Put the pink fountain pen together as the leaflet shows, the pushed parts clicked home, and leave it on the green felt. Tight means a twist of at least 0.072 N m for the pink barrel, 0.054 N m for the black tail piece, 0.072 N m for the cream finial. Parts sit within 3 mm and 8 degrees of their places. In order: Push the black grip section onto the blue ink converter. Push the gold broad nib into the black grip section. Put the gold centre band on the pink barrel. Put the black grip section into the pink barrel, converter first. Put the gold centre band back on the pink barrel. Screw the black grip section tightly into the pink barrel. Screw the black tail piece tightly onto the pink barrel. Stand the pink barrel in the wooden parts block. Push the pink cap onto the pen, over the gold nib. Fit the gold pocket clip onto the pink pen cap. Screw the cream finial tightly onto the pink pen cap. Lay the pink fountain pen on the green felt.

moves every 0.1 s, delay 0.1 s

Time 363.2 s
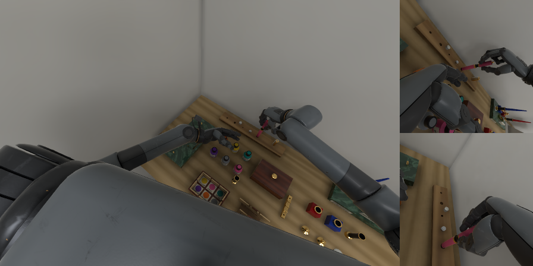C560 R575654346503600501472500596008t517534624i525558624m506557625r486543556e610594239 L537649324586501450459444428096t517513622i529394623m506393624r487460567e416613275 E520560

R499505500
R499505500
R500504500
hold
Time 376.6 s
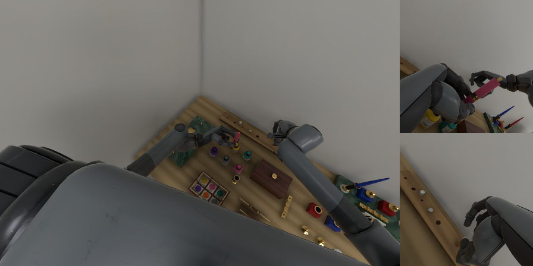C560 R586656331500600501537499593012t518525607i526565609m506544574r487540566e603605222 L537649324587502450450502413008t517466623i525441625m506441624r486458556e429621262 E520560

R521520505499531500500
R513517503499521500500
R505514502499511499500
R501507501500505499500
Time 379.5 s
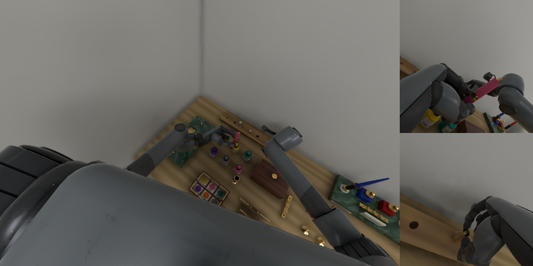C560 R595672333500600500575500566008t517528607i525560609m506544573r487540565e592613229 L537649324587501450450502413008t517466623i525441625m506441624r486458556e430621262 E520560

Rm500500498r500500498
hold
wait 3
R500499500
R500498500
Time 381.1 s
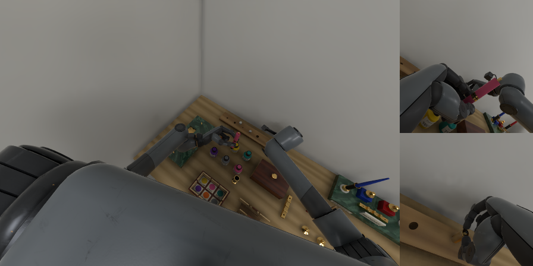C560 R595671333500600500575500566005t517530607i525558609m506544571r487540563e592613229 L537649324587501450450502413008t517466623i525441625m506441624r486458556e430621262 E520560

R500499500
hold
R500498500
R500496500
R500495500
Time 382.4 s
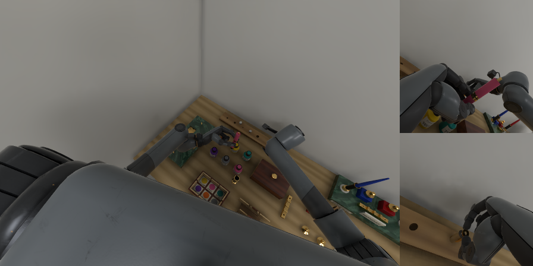C560 R595668333500600500575500566004t517530608i525558609m506544571r487540563e592612228 L537649324587501450450502413008t517466623i525441625m506441624r486458556e430621262 E520560

R494476493499498501500
R488467491499497500500e508496493
R475466489499492500500
R463470488499487501500
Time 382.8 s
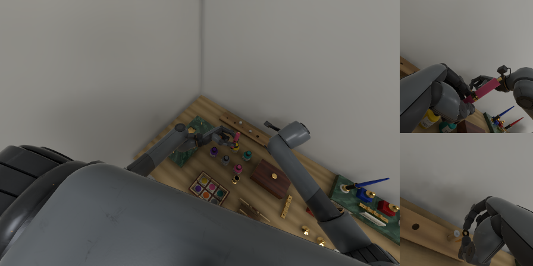C560 R592658331500600500573501568004t517530608i525558609m506544571r487540563e594611226 L537649324587501450450502413008t517466623i525441625m506441624r486458556e429621262 E520560

R457472489499485501500
R456473489498485501500
R456474489498485501500
R455474489498485501500e500499507
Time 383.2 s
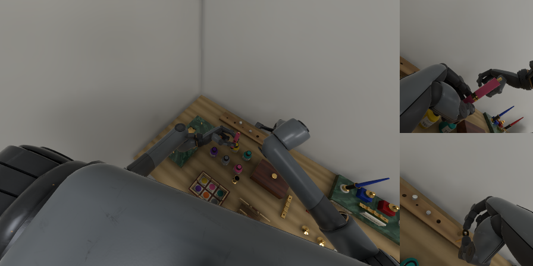C560 R575646325499600498557502582004t517530608i525558609m506544571r487540563e595611224 L537649324587501450450502413008t517466623i525441625m506441624r486458556e430621262 E520560

R456473489498485501500e500499511
R456473489499485501500e497500513
R455473489499485501500
R456475490498485501500
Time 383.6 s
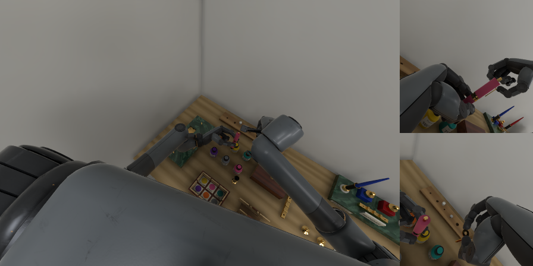C560 R555634321499600496537504593004t517530608i525558609m506544571r487540563e594611228 L537649324587501450450502413008t517466623i525441625m506441624r486458556e430621262 E520560

R465482495498488501500
R475490500499491501500
R487498504
R497504507
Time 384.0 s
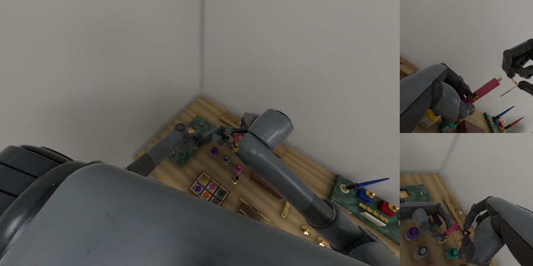C560 R540626318499600494519506598004t517530608i525558609m506544571r487540563e591612235 L537649324587501450450502413008t517466623i525441625m506441624r486458556e430621262 E520560

R500505507500499501500
R500504505
hold
R500500501
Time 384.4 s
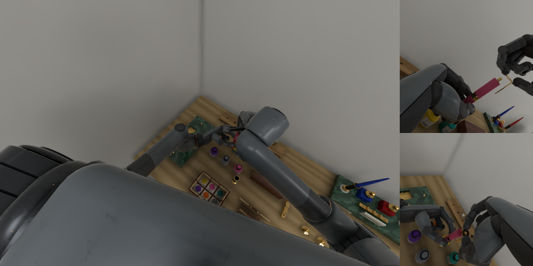C560 R539628321498600494517507598004t517530608i525558609m506544571r487540563e590612237 L537649324587501450450502413008t517466623i525441625m506441624r486458556e430621262 E520560

hold
hold
R499500501
R499501502
R498501502
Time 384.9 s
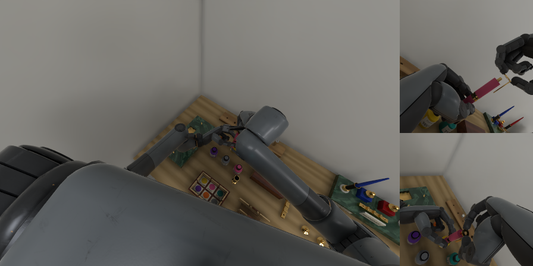C560 R538628321498600494517507598004t517530608i525558609m506544571r487540563e590612237 L537649324587501450450502413008t517466623i525441625m506441624r486458556e430621262 E520560

R498501502
R499502501
hold
hold
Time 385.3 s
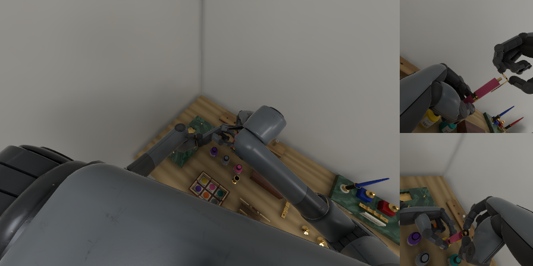C560 R538629322498600494517507598004t517530608i525558609m506544571r487540563e590612238 L537649324587501450450502413008t517466623i525441625m506441624r486458556e430621262 E520560

hold
R500500500
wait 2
R500501500
hold
R500502500
R500502500
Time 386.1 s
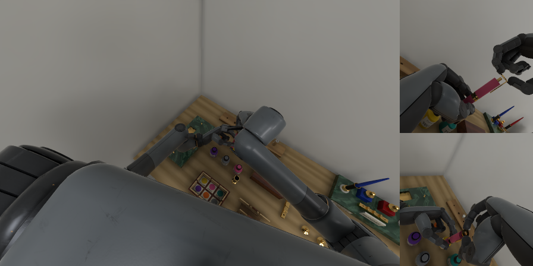C560 R538629322498600494518507598004t517530608i525558609m506544571r487540563e590612238 L537649324587501450450502413008t517466623i525441625m506441624r486458556e430621262 E520560

hold
R500501500
hold
hold
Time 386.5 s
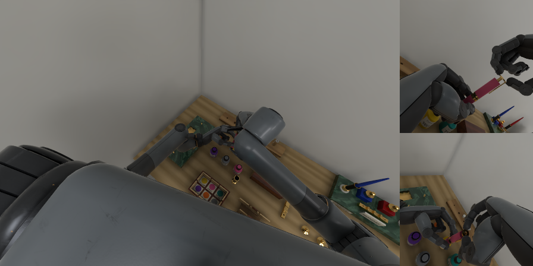C560 R538630322498600494518507598004t517530608i525558609m506544571r487540563e590612237 L537649324587501450450502413008t517466623i525441625m506441624r486458556e430621262 E520560

hold
R500500500
R500501500
R500502500
R500502500
R500502500
R500502500
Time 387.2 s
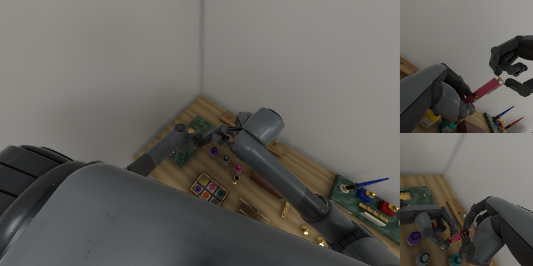C560 R538630322498600494517507598004t517530608i525558609m506544571r487540563e590612237 L537649324587501450450502413008t517466623i525441625m506441624r486458556e430621262 E520560

R500502500
R500502500
hold
hold
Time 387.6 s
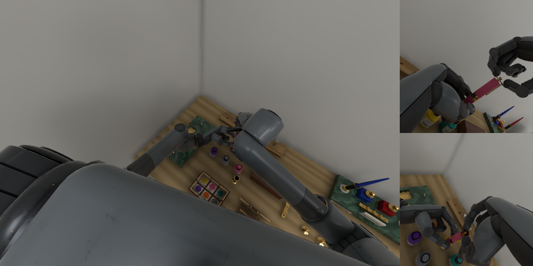C560 R538631322498600494518507598004t517530608i525558609m506544571r487540563e590612237 L537649324587501450450502413008t517466623i525441625m506441624r486458556e430621262 E520560

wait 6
R500500500500499500500t501501500i500499500
Rt500501500i500499500 Lt505478492i499513495
Rt500499500i500501500
Rt500498500i500502500
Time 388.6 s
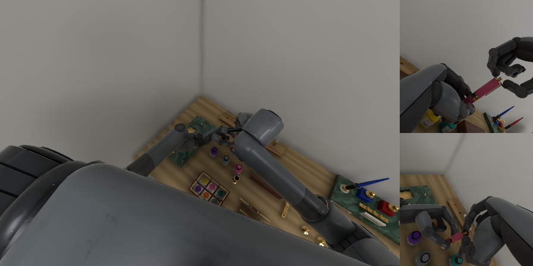C560 R538632322498600494517507598004t517530608i525558609m506544571r487540563e590612237 L537649324587501450450502413008t517466623i525441625m506441624r486458556e430621262 E520560

Rt500497500i500503500
Rt500496500i501505500
Rt500494500i501508500m500500502r500500502
Rt500497500m500500503r500500503
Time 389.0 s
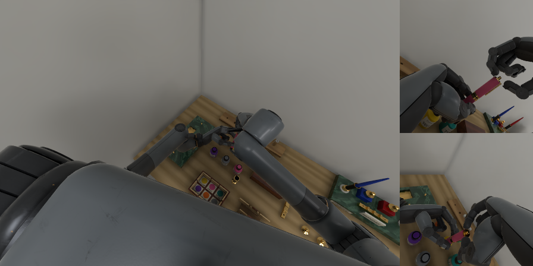C560 R538631322498600494517507598008t517528608i525561609m506544571r487540563e590612237 L537649324587501450450502413008t518466623i525441625m506441624r486458556e430621262 E520560

Rm500500503
Ri500502500m500500502r500500502
hold
R500497499m500500501
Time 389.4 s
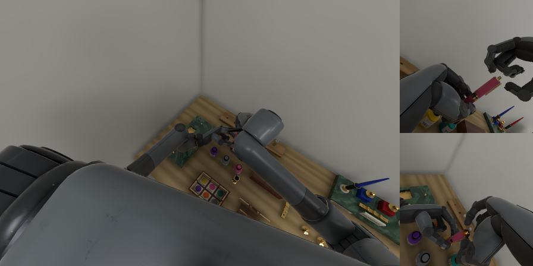C560 R538631322498600494517507598015t517525608i526568609m506544574r487540566e590612237 L537649324587501450450502413008t518466623i525441625m506441624r486458556e430621262 E520560

R500494499 Lt502478492m500508497
R500490500
R500486500
R500482500
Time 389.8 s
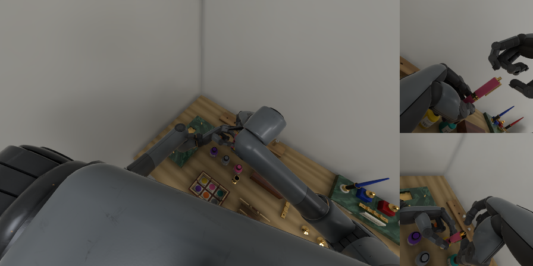C560 R538628322498600494517507598015t517525608i526568609m506544575r487540566e590612237 L537649324587501450450502413008t517466623i525441625m506441624r486458556e430621262 E520560

R500481500
R499487500e501497509
hold
hold
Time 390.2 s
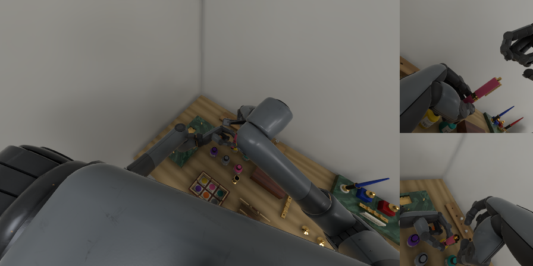C560 R538622322498600494517506598015t517525608i526568609m506544575r487540566e590611241 L537649324587501450450502413008t517466623i525441625m506441624r486458556e430621262 E520560

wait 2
Rt500497504i500504506m500500504
Rt500488512i501516514m500504522
Rt500474515i502530515m500526542
Rt500470511i503530509m500549543
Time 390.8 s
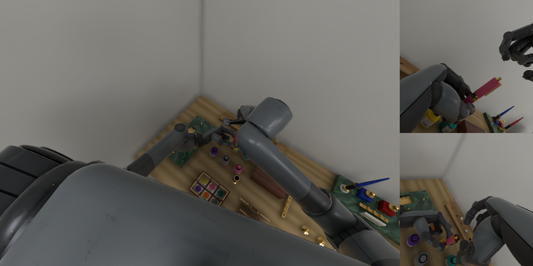C560 R538622322498600494517507598021t517521612i526573616m506543581r487540566e590611241 L537649324587501450450502413008t517466623i525441625m506441624r486458556e430621262 E520560

Rt500474503i502522501m500558528
Rm500538509
Rm500521501
hold
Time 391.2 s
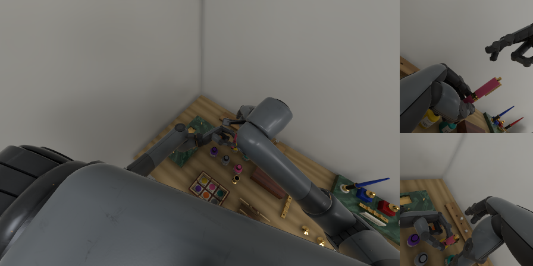C560 R538622322498600494517507598096t517490623i529605624m506599625r487540566e590611241 L537649324587501450450502413008t517466623i525441625m506441624r486458556e430621262 E520560

hold
hold
hold
hold
R509500511t500510502i500497501m500497500
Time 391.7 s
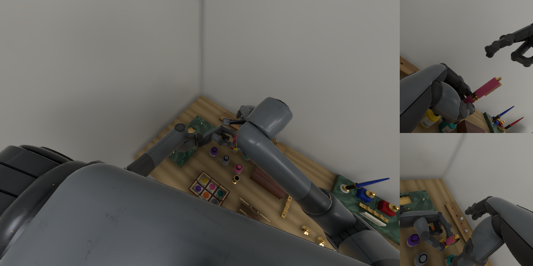C560 R538622322498600494517507598096t517488622i529606624m506606625r487540566e590611241 L537649324587501450450502413008t517466623i525441625m506441624r486458556e430621262 E520560

R519500523500499500500t500516502i499491501m500491500
R524504532500497500500t500517501i499489501m500489500 L500500500
R524510536500495500500t500512500i499488500m500489500
R519520535501489500500t500510500i499489500m500489500
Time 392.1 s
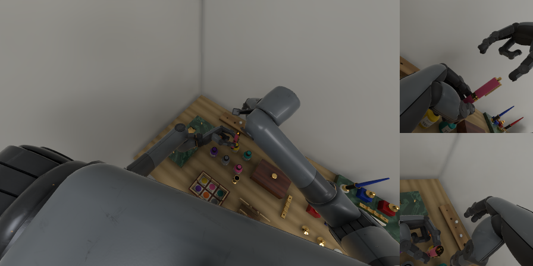C560 R546623333498600493514507599076t517503624i528596625m506597625r487540566e592609244 L537649324587501450450502413008t517466623i525441625m506441624r486458556e429621262 E520560

R513530532502482500500t500512500i499489500m500488500
R509536529503479500500t500516500i499489500m500488500
R507538528503479500500t500514500i499489500m500488500
R506539528503479500500t500510500i499489500m500488500
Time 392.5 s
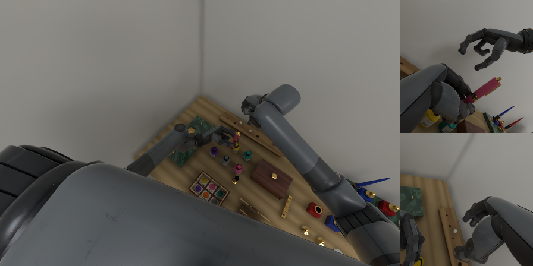C560 R551637347500600495487505599048t517518624i527582625m506583625r487540566e595606247 L537649324587502450450502413008t517466623i525441625m506441624r486458556e429621262 E520560

R506539528503479500500t500506500i499488500m500488500 Lm500510495
R506539528502480501500t500502500i499494500m500489500
R505538527502480501500t500502500i499494500m500494500
R504537524502481500500i500498499m500499499
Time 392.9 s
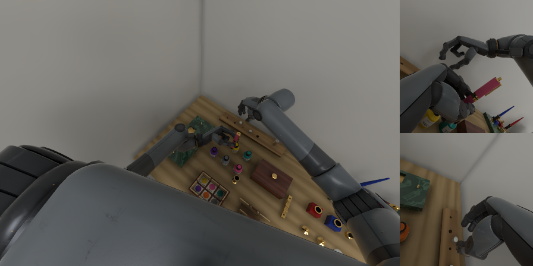C560 R554654359500600497458503591028t517525624i526570625m506569625r487540566e594602254 L537649324587502450450502413008t517466623i525441625m506441624r486458556e429621261 E520560

R504533519502485500500t501506499i500495499m500498499r500500499
R502524511502491500500t500501500i500498500r500500501
R500515503502496500500t500504499i500497500m500496500r500500499
R500507500t500498500i500501500m500500501r500500501
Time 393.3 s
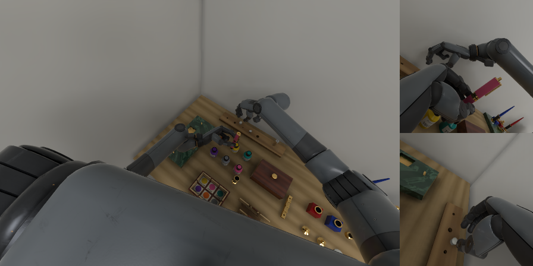C560 R555667366501600499441501581022t517528623i525567624m506567624r487540566e590598263 L537649324587501450450502413008t517466623i525441625m506441624r486458556e429621261 E520560

R500502499500500500500t500498500
Ri500501500m500501500
hold
R500500500
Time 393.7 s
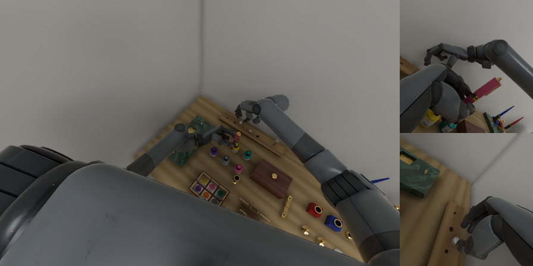C560 R555668366500600500441501581024t517527623i525567624m506567625r487540567e589599264 L537649324587502450450502413008t517466623i525441625m506441624r486458556e429621262 E520560

hold
R500501500
R501508500500499500500
R501515500
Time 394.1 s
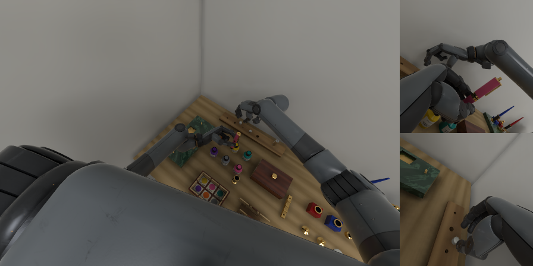C560 R555668366500600500441501581024t517527623i525567624m506567624r487540567e589599264 L537649324587501450450502413008t517466623i525441625m506441624r486458556e429621262 E520560

R500520500
R500520500
R500514500
R500507499
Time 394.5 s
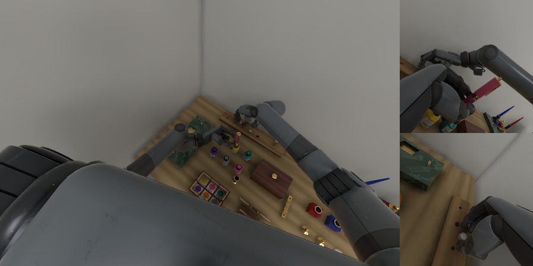C560 R556676366500600499440501580024t517527623i525567624m506567624r487540567e585600265 L537649324587501450450502413008t517466623i525441625m506441624r486458556e429621261 E520560

R500503499
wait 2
Rt500502500i500498500m500498500
Rt500505500i500496500m500495500
hold
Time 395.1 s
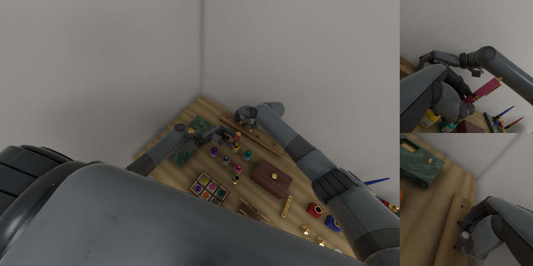C560 R556677366500600500440501580023t517527623i525567624m506567624r487540567e584600266 L537649324587501450450502413008t517466623i525441625m506441624r486458556e429621262 E520560

Ri500496500m500495500
Rt500504500i500496500m500495500
Rt500504500i500496500m500495500
Rt500499500i500496500m500495500
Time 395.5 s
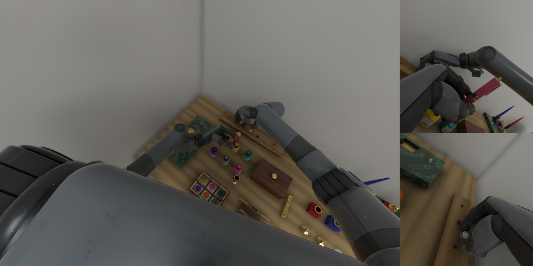C560 R556677366501600499440501580014t517530624i525562624m506560624r487540567e585600266 L537649324587501450450502413008t517466623i525441625m506441624r486458556e429621262 E520560

Ri500496500m500495500
Ri500496500m500501500
Ri500495500m500501500
Ri500495500
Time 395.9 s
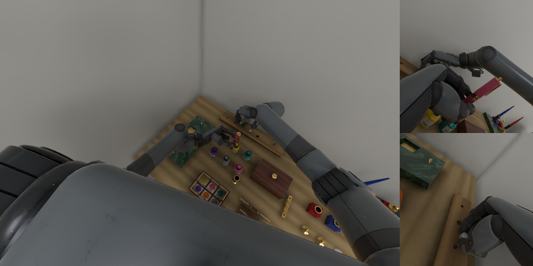C560 R556677366501600499440501580010t517530624i524557625m506556625r487540567e585600266 L537649324587501450450502413008t517466623i525441625m506441624r486458556e430621261 E520560

Ri500495500
Rt500506499i500499499m500498499r500500499
Rt501510497i500498498m500496498r500500497
Rt501514497i500497498m500494498
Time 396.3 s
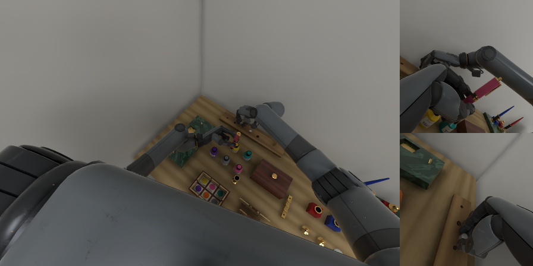C560 R556677366500600500440501580010t517529624i524554625m506557625r487540567e585600266 L537649324587501450450502413008t517466623i525441625m506441624r486458556e430621262 E520560

Rt501510498m500496499r500500497
R499499501t501509498r500500497
Rt501510497i500495498m500496498r500500497
Rt501512497i499493498m500494497r500500497
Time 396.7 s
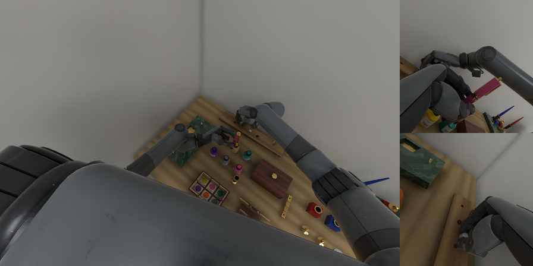C560 R556677366501600499440501580007t517532623i524555624m506556625r487540563e585600266 L537649324587502450450502413008t517466623i525441625m506441624r486458556e429621262 E520560

Rr500500497
hold
Rr500501497
hold
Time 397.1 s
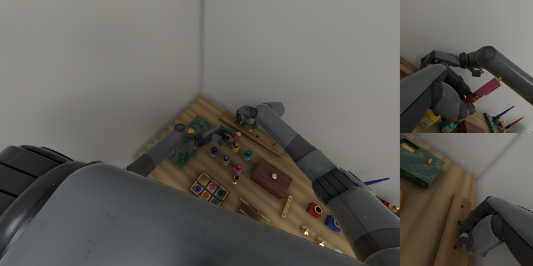C560 R556677366500600500440501580006t516532624i524554625m506556624r487540560e585600266 L537649324587501450450502413008t517466623i525441625m506441624r486458556e429621262 E520560

hold
R500495500r500501499
R500487499
R499475494500501500500
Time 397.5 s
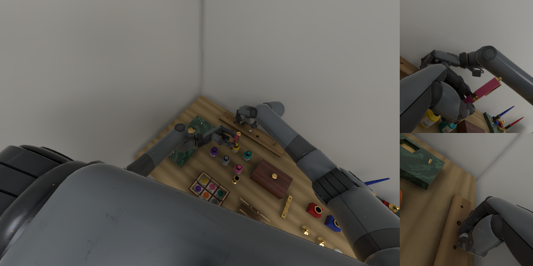C560 R556676366500600500440501580006t516532624i524554625m506556624r487542557e585600265 L537649324587501450450502413008t517466623i525441625m506441624r486458556e429621261 E520560

R498464489500502500500e522497485
R496455485500503500500e524496483
R495452483500504500500e522496483 Lm500509496
R494449483500504500500
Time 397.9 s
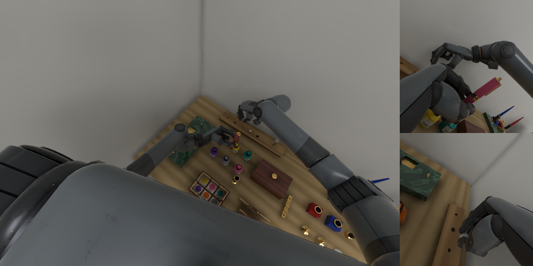C560 R554662362501600500443500582006t516532624i524554625m506556624r487542557e593599259 L537649324587501450450502413008t517466623i525441625m506441624r486458556e429621261 E520560

R494450482499504500500
R494451481499504500500
R492453477500505500500
R487460470500510501500
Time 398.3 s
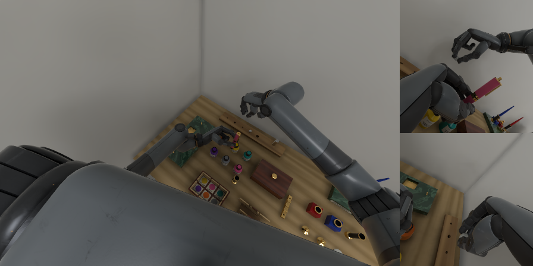C560 R552640354501600500448500585006t516532624i524554625m506556624r487542557e601597253 L537649324587501450450502413008t517466623i525441625m506441624r486458556e430621261 E520560

R482468463499515501500
R479476457499517500500
R477482455499518500500
R478486457499518500500
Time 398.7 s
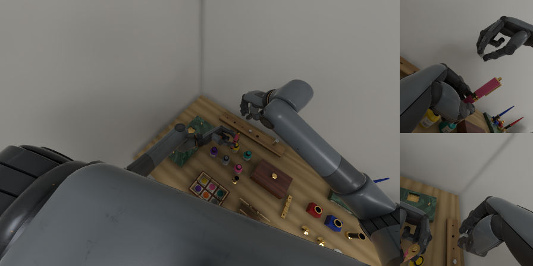C560 R545625339501600501466500594006t516532624i524554625m506556624r487542557e603600245 L537649324587501450450502413008t517466623i525441625m506441624r486458556e429621262 E520560

R480490462499516500500
R488500477499510500500
R495508492
R499510499
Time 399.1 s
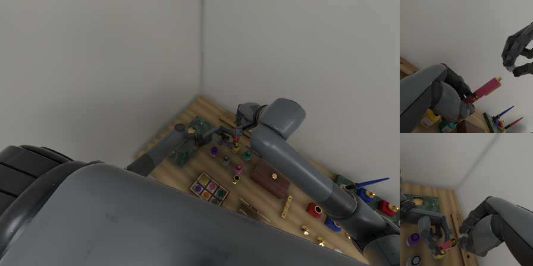C560 R537620323500600500488500599006t516532624i524554625m506556624r487542557e600605239 L537649324587501450450502413008t517466623i525441625m506441624r486458556e430621262 E520560

R500509500
R500505500
hold
hold
